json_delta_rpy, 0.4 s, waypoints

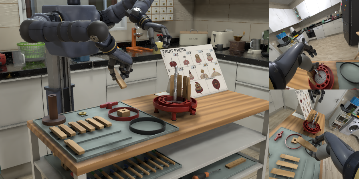R 597 -293 230, -24 13 -96, 42 91 2, 17, tips 15 30 124, 24 62 125, 6 63 125, -10 42 56, -22 41 51. L 618 -23 320, 39 -26 -88, -92 -14 -36, 26, tips 16 -26 125, 24 -67 125, 6 -67 125, -10 -40 66, -21 -39 59. Base. Camera 1328 -1183 499, -57 78 -27, 81 59 0

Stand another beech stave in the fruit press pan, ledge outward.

{"right": {"position": {"x": -3.2, "y": 99.0, "z": 46.0}, "rotation": {"roll": 5.3, "pitch": 11.9, "yaw": -2.3}, "grip": 0.03, "thumb": {"thumb_x": 1.3, "thumb_y": 12.9, "thumb_z": -3.5}, "index": {"index_x": -1.4, "index_y": -7.1, "index_z": -2.2}, "middle": {"middle_x": -0.8, "middle_y": -5.3, "middle_z": -1.8}, "ring": {"ring_x": 0.2, "ring_y": -0.1, "ring_z": 0.1}, "little": {"little_x": 0.8, "little_y": -0.8, "little_z": 0.4}}, "left": {"position": {"x": -62.6, "y": -62.3, "z": 34.2}, "rotation": {"roll": 11.0, "pitch": -12.7, "yaw": -20.5}, "thumb": {"thumb_x": 0.2, "thumb_y": 0.7, "thumb_z": 0.5}, "index": {"index_x": -0.8, "index_y": 0.6, "index_z": 0.1}, "middle": {"middle_x": -0.6, "middle_y": -0.7, "middle_z": -0.8}, "ring": {"ring_x": -0.1, "ring_y": -0.1, "ring_z": -0.2}, "little": {"little_x": 0.4, "little_y": 0.1, "little_z": 0.1}}}
